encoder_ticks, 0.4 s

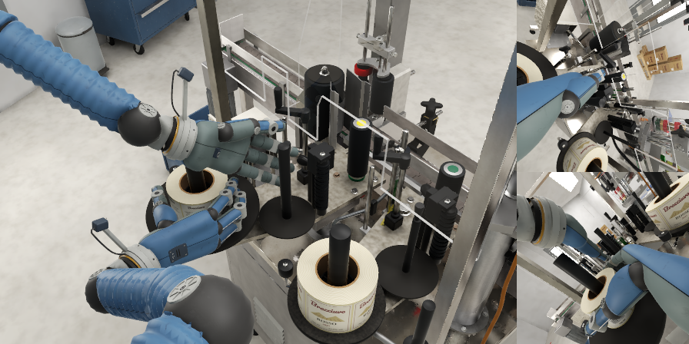R joints 91 -14 52 93 6 85 31, 667 313 70, 56 80 -20, 82 -58 0, 152, tips 27 -15 197, 37 162 199, 7 164 199, -22 163 193. L joints 122 40 40 110 25 22 37, 816 143 187, 51 -84 -19, -54 -48 69, 43, tips 92 -165 119, 47 -224 161, 8 -245 163, -30 -231 155. Torso joints 437. Camera 355 -455 902, 38 61 -70, 81 -59 -7
3078,1886,2637,3105,2111,3012,2400,152,27,-15,197,37,162,199,7,164,199,-22,163,193,3431,2504,2500,3294,2336,2298,2472,43,92,-165,119,47,-224,161,8,-245,163,-30,-231,155,437

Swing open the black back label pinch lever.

3077,1886,2637,3105,2111,3012,2400,122,27,3,197,37,160,200,7,157,199,-22,152,194,3431,2505,2500,3295,2335,2299,2472,44,92,-165,119,47,-228,155,8,-245,163,-30,-231,155,436
